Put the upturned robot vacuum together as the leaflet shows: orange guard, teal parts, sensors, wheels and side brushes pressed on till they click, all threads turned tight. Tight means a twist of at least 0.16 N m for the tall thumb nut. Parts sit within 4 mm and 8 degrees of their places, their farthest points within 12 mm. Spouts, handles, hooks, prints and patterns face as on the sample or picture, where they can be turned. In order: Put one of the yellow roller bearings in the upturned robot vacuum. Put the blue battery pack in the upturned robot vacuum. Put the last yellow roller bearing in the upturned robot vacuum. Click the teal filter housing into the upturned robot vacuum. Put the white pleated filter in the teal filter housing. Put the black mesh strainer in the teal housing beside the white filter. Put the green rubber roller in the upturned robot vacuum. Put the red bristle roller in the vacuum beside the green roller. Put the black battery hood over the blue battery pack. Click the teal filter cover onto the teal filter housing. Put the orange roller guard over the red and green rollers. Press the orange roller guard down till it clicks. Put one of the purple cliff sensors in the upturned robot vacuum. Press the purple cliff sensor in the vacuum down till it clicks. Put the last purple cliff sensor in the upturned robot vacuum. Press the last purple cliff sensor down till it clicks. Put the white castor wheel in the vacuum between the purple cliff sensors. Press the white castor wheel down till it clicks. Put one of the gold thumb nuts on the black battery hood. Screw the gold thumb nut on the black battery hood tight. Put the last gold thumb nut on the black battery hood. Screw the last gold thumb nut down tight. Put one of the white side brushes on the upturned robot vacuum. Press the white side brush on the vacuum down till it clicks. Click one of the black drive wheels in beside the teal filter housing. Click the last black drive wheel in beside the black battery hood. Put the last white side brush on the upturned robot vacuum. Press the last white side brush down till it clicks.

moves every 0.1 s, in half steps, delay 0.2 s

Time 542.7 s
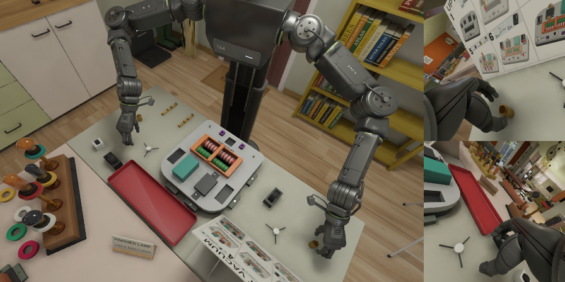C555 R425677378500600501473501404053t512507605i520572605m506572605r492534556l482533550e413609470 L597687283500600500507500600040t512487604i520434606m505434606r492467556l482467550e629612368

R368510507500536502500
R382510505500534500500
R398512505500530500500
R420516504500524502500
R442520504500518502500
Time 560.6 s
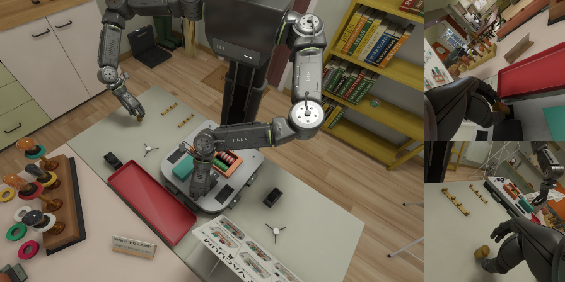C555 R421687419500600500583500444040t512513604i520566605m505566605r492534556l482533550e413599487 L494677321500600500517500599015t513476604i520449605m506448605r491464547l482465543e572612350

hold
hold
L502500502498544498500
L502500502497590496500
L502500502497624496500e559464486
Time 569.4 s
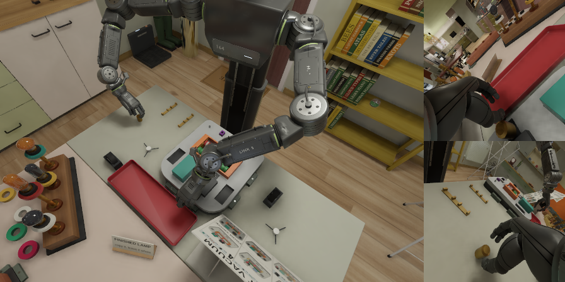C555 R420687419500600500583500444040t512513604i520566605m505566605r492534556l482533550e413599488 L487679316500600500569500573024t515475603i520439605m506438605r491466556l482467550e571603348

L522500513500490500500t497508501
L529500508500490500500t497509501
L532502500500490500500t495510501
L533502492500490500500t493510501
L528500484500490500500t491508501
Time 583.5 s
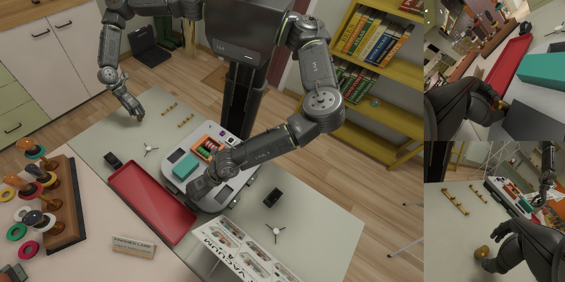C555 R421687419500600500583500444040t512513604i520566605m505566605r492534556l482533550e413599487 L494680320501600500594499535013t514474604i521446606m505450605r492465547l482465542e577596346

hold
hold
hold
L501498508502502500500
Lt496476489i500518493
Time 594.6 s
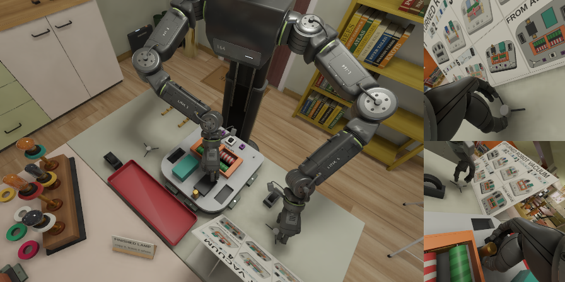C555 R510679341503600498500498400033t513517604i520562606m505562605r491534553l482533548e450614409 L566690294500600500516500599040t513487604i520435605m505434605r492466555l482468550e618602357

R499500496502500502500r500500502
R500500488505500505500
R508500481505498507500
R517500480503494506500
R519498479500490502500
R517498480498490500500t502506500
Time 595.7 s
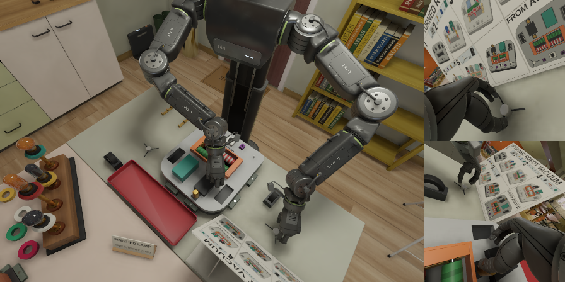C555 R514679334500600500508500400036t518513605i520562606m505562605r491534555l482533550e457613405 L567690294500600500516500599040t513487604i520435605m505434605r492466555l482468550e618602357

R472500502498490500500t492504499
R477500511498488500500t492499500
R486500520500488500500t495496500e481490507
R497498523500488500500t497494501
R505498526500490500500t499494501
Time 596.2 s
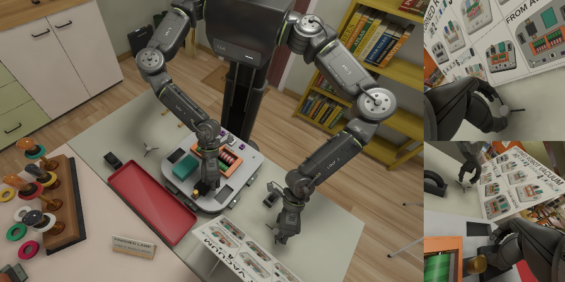C555 R509679333499600500515500401024t511525603i520562606m505562605r491534555l482533550e454612406 L566690293501600500516500599040t513487604i520435605m505434605r492466555l482468550e618602357

R513498524500490500500t501493501
R519500524500490498500t503493501
R524500517500490498500t507492501
R528498510500490498500t509495501
R526498501500490500500t512498501
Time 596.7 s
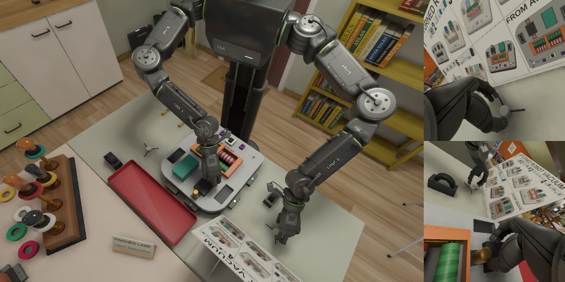C555 R510679337500600500523500403032t504517604i520562606m505562605r491534555l482533550e451611407 L566690293500600500516500599040t513487604i520435605m505434605r492466555l482468550e618602357

R523498491500490500500t512503501
R514500484500490500500t509507500
R503500479500490500500t505510500
R491500481500490500500t501509499
R486498482500490500500t498508499
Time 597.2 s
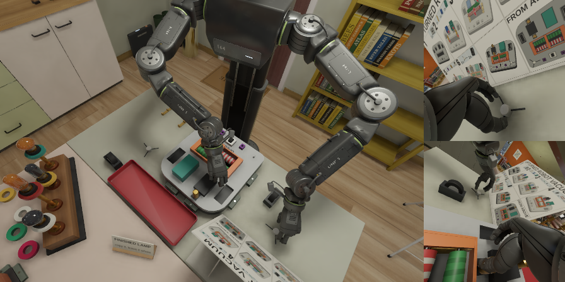C555 R515679336500600500531500405037t518512605i520562606m505562605r491534555l482533550e454611406 L567690294500600500516500599040t513487604i520435605m505434605r492466555l482468550e618602357

R480498488498490500500
R477498493498490500500
R474498503498490500500t492500501
R478500513500490500500t490496501
R485500524500490500500t487493502
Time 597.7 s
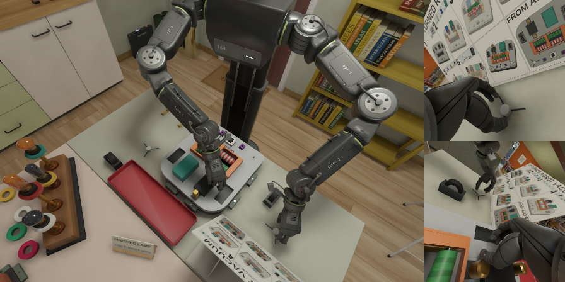C555 R513679332500600500538500407025t523525603i520562606m505562605r491534555l482533550e455610405 L567690293500600500516500599040t513487604i520435605m505434605r492466555l482468550e618602357

R494502529500490500500t488488502
R506502531500490500500t491485502e490494503
R514502530500490500500t497484501
R515500522500492500500t502488501
R510498513t506493501
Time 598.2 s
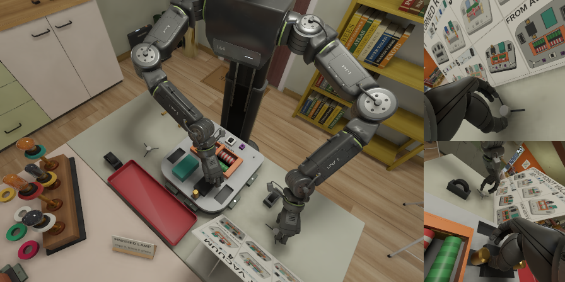C555 R511679336499600500544500410030t504519604i520562606m505562605r491534555l482533550e451608407 L566690293500600500516500599040t513487604i520435605m505434605r492466555l482468550e618602357

Rt508498501
Rt507501500
Rt506504500
Rt505505500
R506498503500496500500t504507500
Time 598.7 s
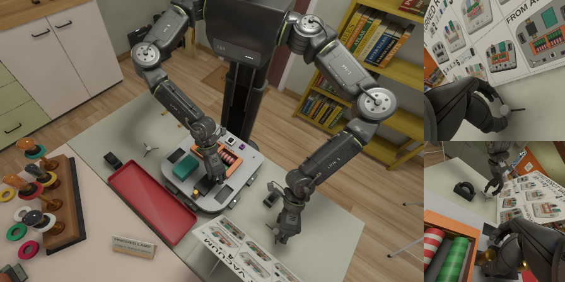C555 R513679338499600500547500412040t510509605i520562606m505562605r491534555l482533550e451608407 L566690294500600500516500599040t513487604i520435605m505434605r492466555l482468550e618603357

R515498504500494500500t504508500
R520498501500492500500t504509500
R520498495500490498500t503510499
R515498488500490498500t502511499
R508498481500490500500t500512499
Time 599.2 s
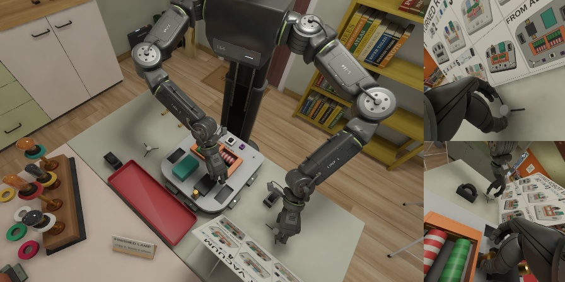C555 R515679338499600500550500413039t514511605i520562606m505562605r491534555l482533550e451608406 L566690294500600500516500599040t513487604i520435605m505434605r492466555l482468550e618603357

R499498478500490500500t498511499
R491498479498490500500t495509499
R484500484498490500500t493505499
R479500491498490500500t492501500
R478500501500490500500t493497500
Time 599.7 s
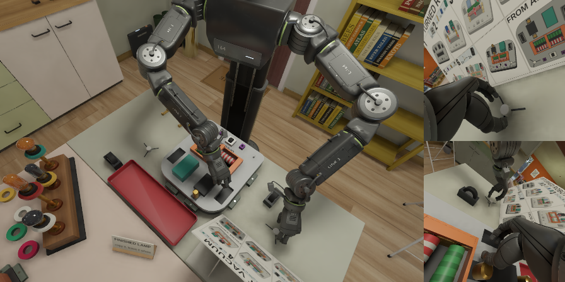C555 R516679334500600500556500417025t518524604i520562606m505562605r491534555l482533550e455607404 L567690294500600500516500599040t513487604i520435605m505434605r492466555l482468550e618603357

R481498511500490500500t495494501
R488498520500488500500t497493501
R493498527500488500500t500492501
R500500530500490500500t502492501e487494506
R508500531500490500500t504492501
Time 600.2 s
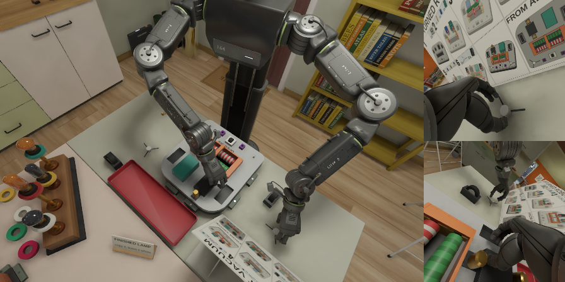C555 R512679334499600500563500422026t508523604i520562606m505562605r491534555l482533550e453607405 L566690293500600500516500599040t513487604i520435605m505434605r492466555l482468550e618603357

R516498526500490498500t507493501
R521498521500490498500t509497501
R524498511500490500500t510500501
R525498503500490500500t509504500
R521498491500490500500t507507500
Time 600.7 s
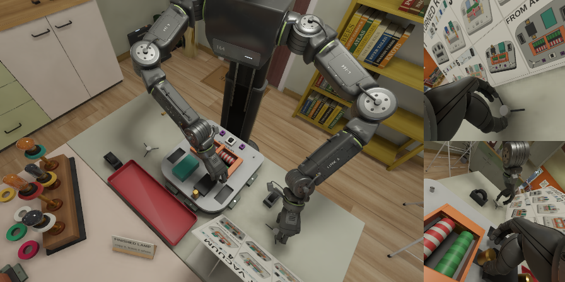C555 R514680339500600500568500427039t509510605i520562606m505562605r491534555l482533550e451606406 L566690294500600500516500599040t513487604i520435605m505434605r492466555l482468550e618603357

R514498484500490500500t504509499
R507498479500490500500t501511499
R499498478500492500500t497512499
R491498481498490498500t495511499
R482498484498490498500t490507499
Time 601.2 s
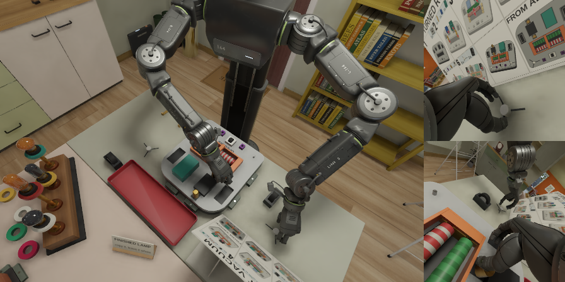C555 R518680337499600500574501433036t523514604i520562606m505562605r491534555l482533550e455608404 L567690294500600500516500599040t513487604i520435605m505434605r492466555l482468550e618603357

R477500495498490498500t491501500
R476500505500490500500t489497501
R480500515500490500500t491493501
R485500524500490500500t493490502
R492500529500490500500t496487502
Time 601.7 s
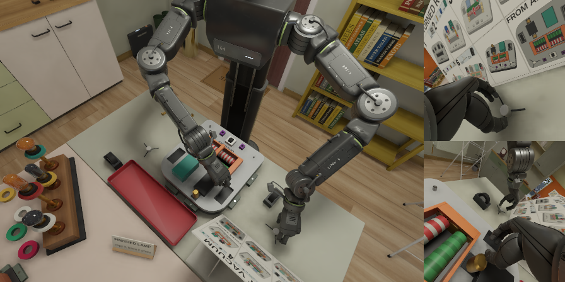C555 R515679334500600500578500438021t513528602i520562606m505562605r491534555l482533550e455610405 L566690293500600500516500599040t513487604i520435605m505434605r492466555l482468550e618603357

R500500532500490500500t500486502e489496506
R508500529500488500500t504487502
R516498526500490500500t508492502
R520498517500490500500t510497501
R523498507500490500500t511501501
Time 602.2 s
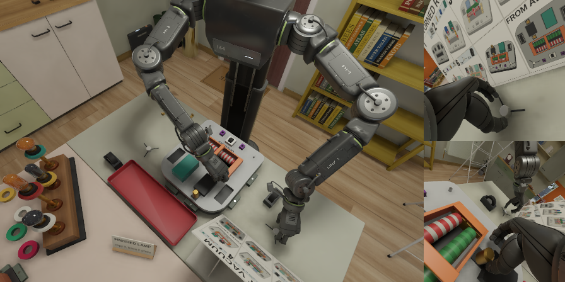C555 R514680339500600500583500444037t504512604i520562606m505562605r491534555l482533550e452610407 L566690293500600500516500599040t513487604i520435605m505434605r492466555l482468550e618602357

R522498497500490500500t509505500
R521498491500490500500t507508500i501502500
R516498486500490500500t504511499
R512498480500490500500t500514499i502506500
R503498479500490498500t496517499i502507501
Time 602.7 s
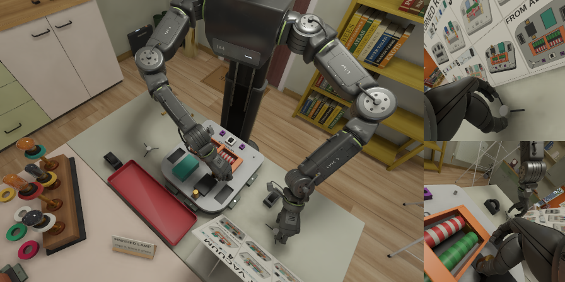C555 R517680339500600500587500451042t518505605i519557605m505562605r491534555l482533550e454611406 L566690294501600500516500599040t513487604i520435605m505434605r492466555l482468550e618602357

R495498480500488498500t494518499i502508501
R488498487498488500500t490518499i502506501
R481500492498488500500t487514499i501501500
R476500503500488500500t486504500i499498500
R476500515500490500500t486497500i499497500
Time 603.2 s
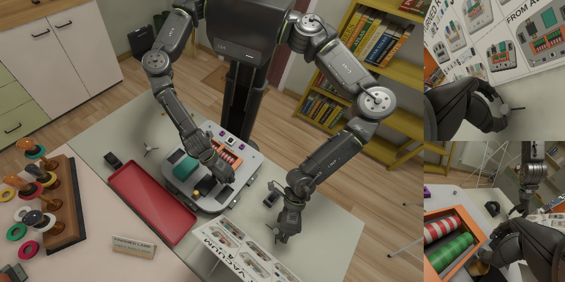C555 R518679336500600500590500457025t524526603i521565606m505562605r491534555l482533550e459613405 L567690294500600500516500599040t513487604i520435605m505434605r492466555l482468550e618602357

R483500526500490500500t487491501
R490500532500490500500t490486502
R493500527500492500500t495481504
Rt500478505
R494502513t503475505
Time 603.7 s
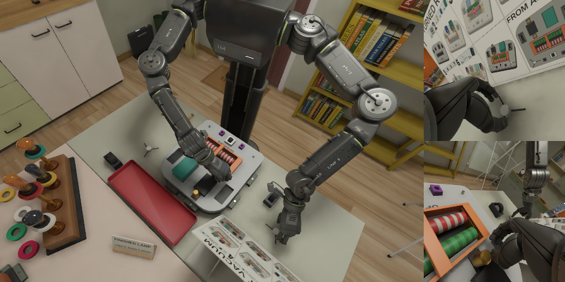C555 R515679339500600500594500465015t504534599i520562606m505562605r491534555l482533550e456614406 L567690293500600500516500599040t513487604i520435605m505434605r492466555l482468550e618602357

Rt508473505
Rt512472504
Rt515476503
R501500506500506500500t515489501
R507500509500522500500t504506500e490484499
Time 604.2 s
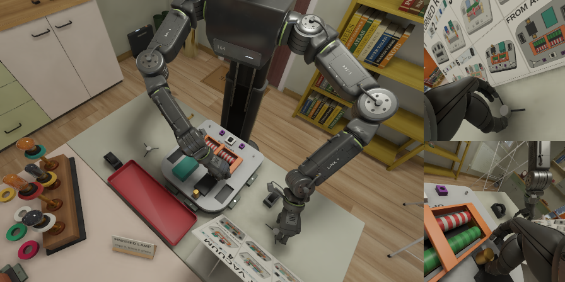C555 R514679340500600500594500466041t508508604i520562606m505562605r491534555l482533550e454614407 L566690293500600500516500599040t513487604i520435605m505434605r492466555l482468550e618602357

R514498512500536500500t499513500
R519498510t497514500i500502500
R525498505500512500500
R528498494500496500500t499507499i502506500
R526498484500492500500t499509499i502508501
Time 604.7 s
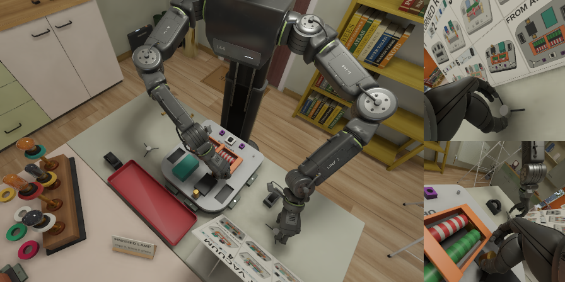C555 R515680341500600500587500451036t513511605i518556604m505562605r491534555l482533550e452610407 L566690293500600500516500599040t513487604i520435605m505434605r492466555l482468550e618602357

R521498475500490498500t499512499i503511502
R510498470500490498500t499517499i502508501
R500498468500490500500t497523498i502508501
R492500473498490500500t493528498i501506501
R487498479498492500500t492531497i500504501
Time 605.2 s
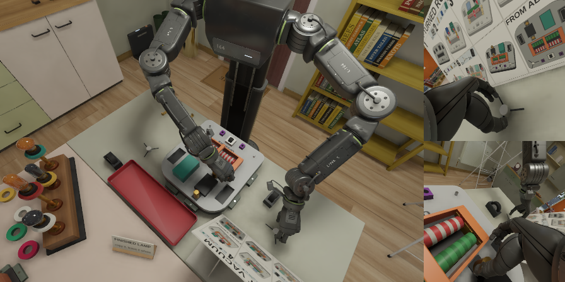C555 R518679338500600500590500456049t520500604i521562605m505562605r491534555l482533550e457612405 L566689294501600500516500599040t513487604i520435605m505434605r492466555l482468550e618602357

R483496492498490500500t488534496i499497500
R482496504498490500500t486536495i498495500
R486496514498490500500t485535494
R495498527500490500500t489533492
R503496536500490500500
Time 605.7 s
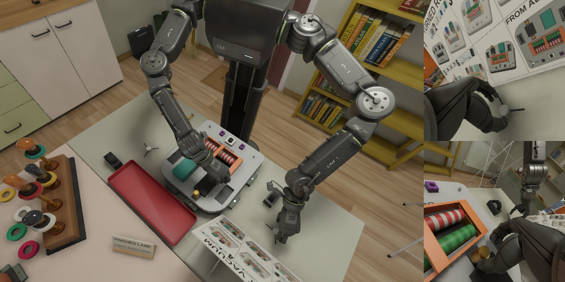C555 R513680336500600500592500461034t512516604i520563606m505562605r491534555l482533550e458614405 L566690294501600500516500599040t513487604i520435605m505434605r492466555l482468550e617603357

R511494535t501509497
R518496526t503500501
R520500516t503491504
R521500505t504486506
R517500494t505483506e522498487
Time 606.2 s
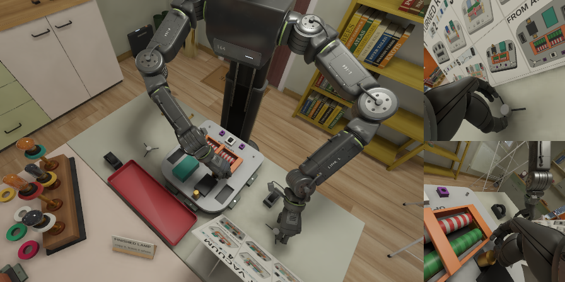C555 R515679341500600499594500466008t505541597i519561606m505562605r491534555l482533550e454614407 L567690294500600500516500599040t513487604i520435605m505434605r492466555l482468550e618602357

R514500486t507481505i501501499
R508502481t508481504
R501502480t506482503
R491502481t504483502
R484502486t501484502i500500501
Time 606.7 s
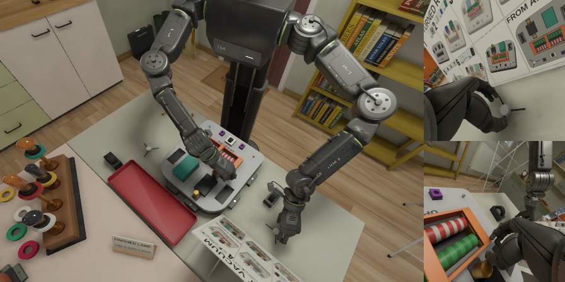C555 R519679339500600500594500466024t515525603i520562605m505562605r491534555l482533550e458613405 L567690294500600500516500599040t513487604i520435605m505434605r492466555l482468550e618603357

R477504493t497484502
R472504500t493483501
R469504508t492481501
R470504516t490478501
R475504523t488474502
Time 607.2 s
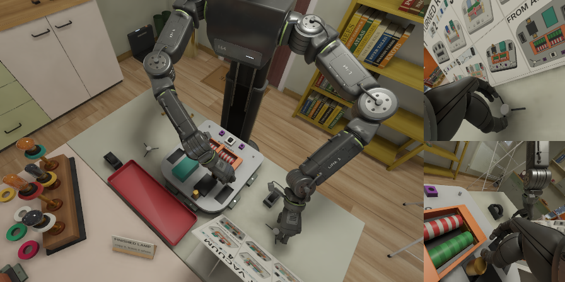C555 R518679336500600500594500466024t522526603i520562606m505562605r491534555l482533550e460614404 L567690294500600500516500599040t513487604i520435605m505434605r492466555l482468550e618603357

R477504527t487470502
Rt488465502
R480504515t491460501
R481504509t494457501
Rt497455500
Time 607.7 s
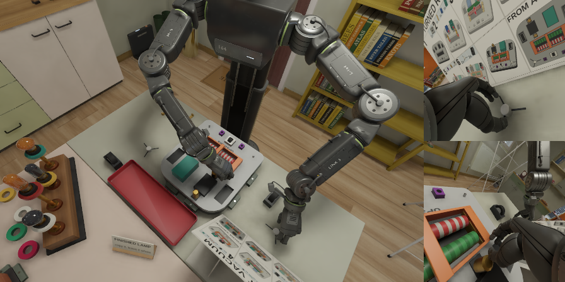C555 R517679340500600500594500466016t510534601i520562606m505562605r491534555l482533550e455614406 L567690293500600500516500599040t513487604i520435605m505434605r492466555l482468550e618603357

Rt499454500
Rt500455500
R479510509t501456500
R482512516t501457500
R489512522t502459500
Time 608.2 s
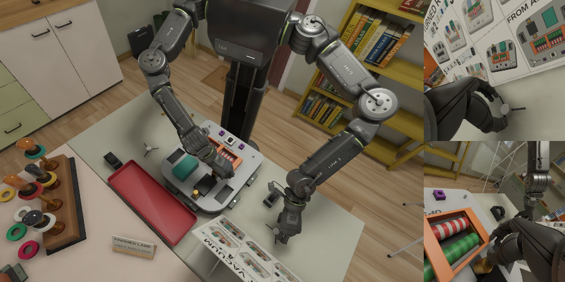C555 R517678340500600499594499466019t511531602i520562606m505562605r491534555l482533550e455613406 L567690294500600500516500599040t513487604i520435605m505434605r492466555l482468550e618603357

R496512517t503460500
R505512505t504462500
R517504488t499487498
R521500477t499515501
R516500470t498521501i499501500e540498483
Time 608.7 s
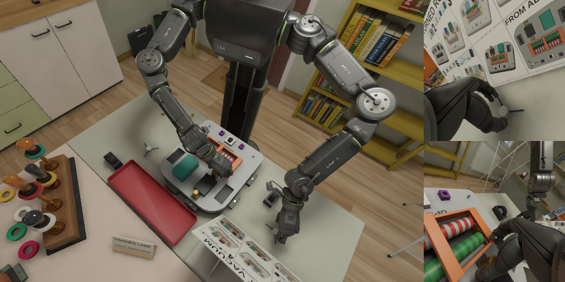C555 R516679342500600500594500466055t514495604i521561606m505562605r491534555l482533550e454614407 L565690294501600500516500599040t513487604i520435605m505434605r492466555l482468550e617603357

R506500471t499518500
R494500471t495521500i499502500
R484500474t492525499i499503500
R479500481t490528499
R479500493t487531498
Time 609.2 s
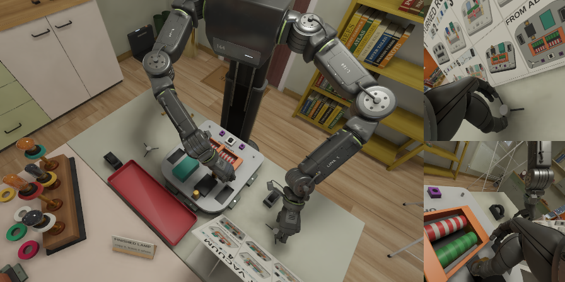C555 R518679338500600500594500465050t525499604i520561605m505562605r491534555l482533550e460614404 L566689294500600500516500599040t513487604i520435605m505434605r492466555l482468550e618602357

R483498508t489532496i501500500
R489498526t494527494i501499500
R493494537
R495494537t499506498
Rt503497502
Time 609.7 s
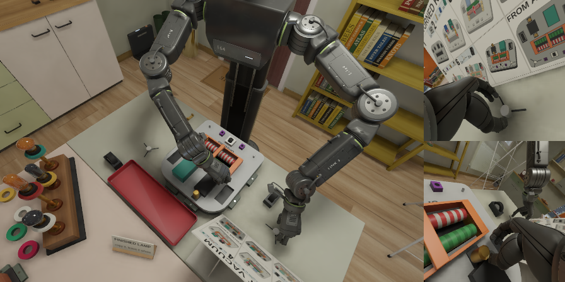C555 R514680337500600500594500466018t507532600i520562605m505562605r491534555l482533550e458614405 L567690293500600501516499599040t513487604i520435605m505434605r492466555l482468550e618602357

Rt507490505
Rt509485506
Rt511480507
Rt513477507
R495504511t513474507
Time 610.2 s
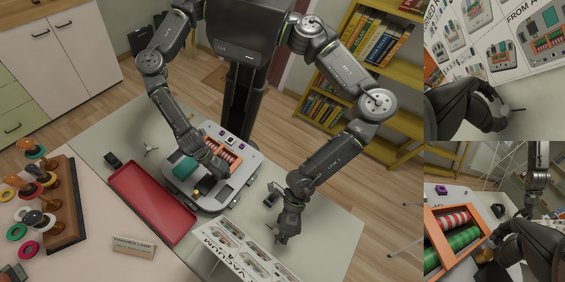C555 R514679340500600499594500466012t503538598i520562605m505562605r491534555l482533550e454613407 L567690293500600500516500599040t513487604i520435605m505434605r492466555l482468550e618602357

R498504518t515470506
R505504526t518467505
R512506527t521465504
R517506524t524463504
R518506514t526463503
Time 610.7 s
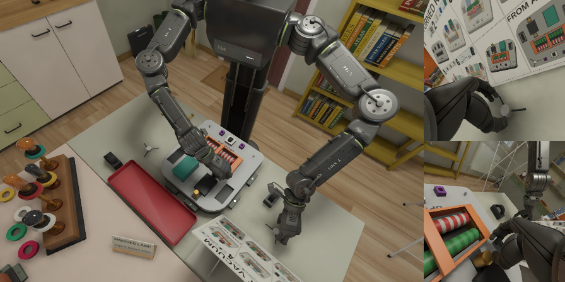C555 R516679340500600499594500466017t501532600i520562605m505562605r491534555l482533550e454613407 L567690293500600501516499599040t513487604i520435605m505434605r492466555l482468550e618602357

R516506502t528463502
R509508491t529465500
R497510478t522467497
R492502471t501496499
R490500473t490518502
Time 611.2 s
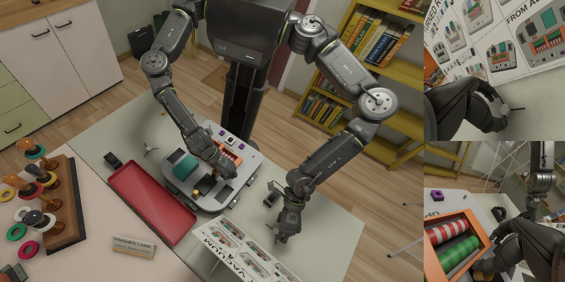C555 R519679340499600500594500466051t526498604i520562605m505562605r491534555l482533550e457614405 L566689294500600500516500599040t513487604i520435605m505434605r492466555l482468550e618602357

R484498484t486523503
R477498493t486525502
R476498503t486527500e486494504
R479498513t490528498
R487498526t491525496
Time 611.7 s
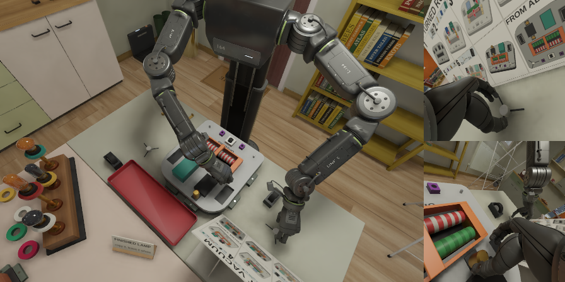C555 R515680336500600500594500465047t520503605i520562605m505562605r491534555l482533550e460615405 L566689294500600500516500599040t513487604i520435605m505434605r492466555l482468550e618602357

R495496535t495519496
R500496532t498514497
Rt504510498
R504496514t507506499
Rt510504500
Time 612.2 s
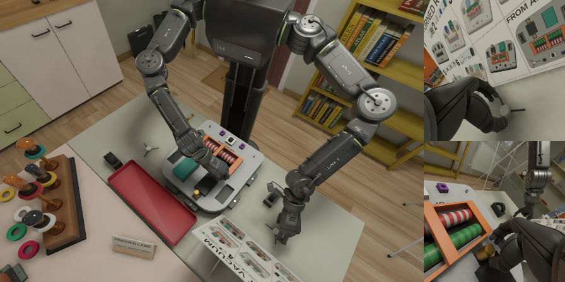C555 R513680340500600499594500466025t502525602i520562605m505562605r491534555l482533550e454614407 L566690293500600500516500599040t513487604i520435605m505434605r492466555l482468550e618602357

Rt512503501
Rt514502501
R505494509t516501501
R512496517t517502500
R519496520t515504499
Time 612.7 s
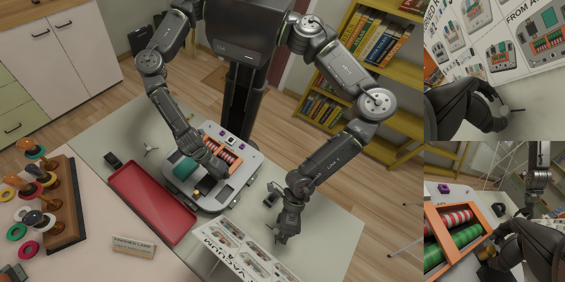C555 R513680340500600500594500466029t505521603i520562605m505562605r491534555l482533550e454614407 L566690293500600500516500599040t513487604i520435605m505434605r492466555l482468550e618602357

R526498515
R531498508t504505499
R534498500t500502500i502505501
R531496492t498501500i503509502
R515498478t493497501i502507502
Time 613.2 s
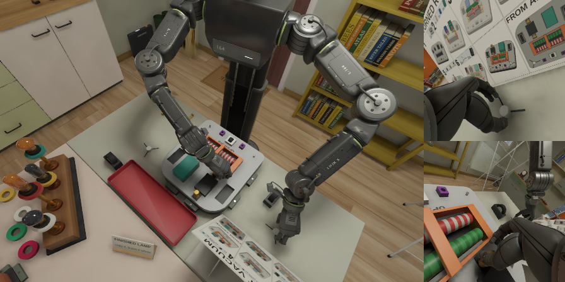C555 R516680341500600500594500465025t523521603i518556604m505562605r491534555l482533550e454613407 L566690293501600500516499599040t513487604i520435605m505434605r492466555l482468550e618602357

R504500469t492496501i502505501
R492500471t492496501
R481500478t491495501i499499500
R472500490t491493501i499497499
R470500502t494492500
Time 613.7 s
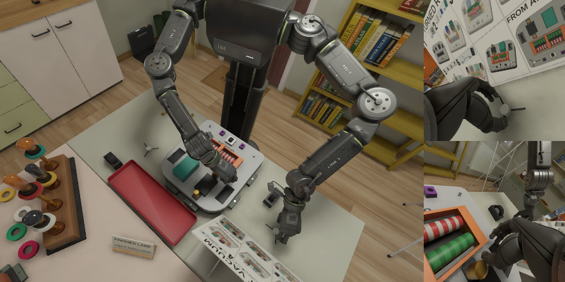C555 R520679336500600500594500466028t517523604i521565606m505562605r491534555l482533550e461614404 L567690294500600500516500599040t513487604i520435605m505434605r492466555l482468550e618602357

R470500514t497493500
R477498525t500498500
R486498532t503501500e469494510
R494496533t503502500e471490510
R499498524t503502500
